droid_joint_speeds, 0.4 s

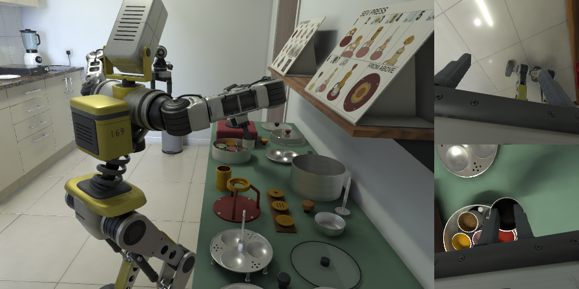R joints 105 35 -108 103 -101 88 -64, 488 -190 122, 26 -29 -92, -75 -66 0, 24. L joints 123 58 -109 91 -73 98 -148, 452 330 235, 0 0 -100, 0 -100 0, 110. Torso joints 333. Base. Camera -513 -813 534, 73 58 -36, 63 -77 4

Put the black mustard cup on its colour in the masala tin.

[-0.09, -0.36, 0.05, -0.40, 0.02, -0.02, -0.06, 0.74, 0.00, 0.00, 0.00, 0.00, 0.00, 0.00, 0.00, 0.00, 0.000, 0.000, 0.000, 0.000]
